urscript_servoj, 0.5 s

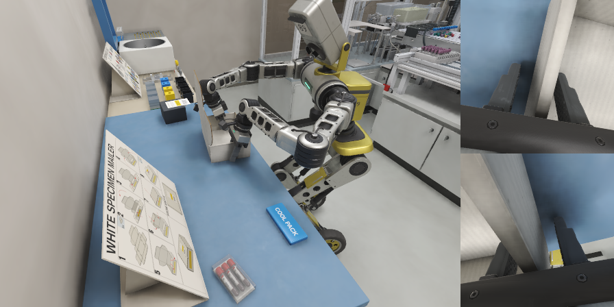R joints 90 -2 -87 49 100 -107 40, 476 1 801, -32 -7 -95, 23 -97 0, 40. L joints 87 59 -84 119 -109 88 74, 447 240 802, 33 8 -94, 23 -97 0, 40. Torso joints 231. Base. Camera 440 1047 1399, 1 -81 -59, -100 1 -3
servoj([1.5725, -0.0308, -1.5227, 0.8581, 1.7510, -1.8703, 0.6911]) # right
rq_move(162) # right
servoj([1.5175, 1.0235, -1.4670, 2.0849, -1.8978, 1.5364, 1.2928]) # left
rq_move(162) # left
set_torso([0.231])
set_base([0.000, 0.000, 0.0000])

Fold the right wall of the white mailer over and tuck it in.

servoj([1.6380, -0.0632, -1.5521, 0.7908, 1.8397, -1.9376, 0.6632]) # right
servoj([1.5805, 1.0281, -1.4553, 2.1072, -1.8778, 1.5778, 1.3009]) # left
set_torso([0.233])
set_base([0.000, 0.000, -0.0002])
